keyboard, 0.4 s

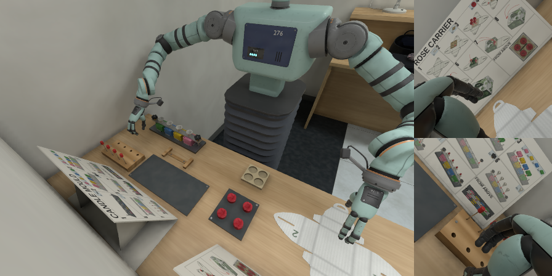R -332 552 668, -5 100 0, -58 -3 -81, 29, tips 13 20 104, 20 61 105, 5 62 104. L 338 486 210, 0 100 0, 56 0 83, 81, tips 13 10 103, 18 -89 104, 3 -89 105. Base. Camera 1467, -2 67 74, 100 3 0

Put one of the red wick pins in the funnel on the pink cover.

R> a39 f5 s83 l2 x6 thumb 0 9 -1 index 0 -3 0 middle 0 -2 0
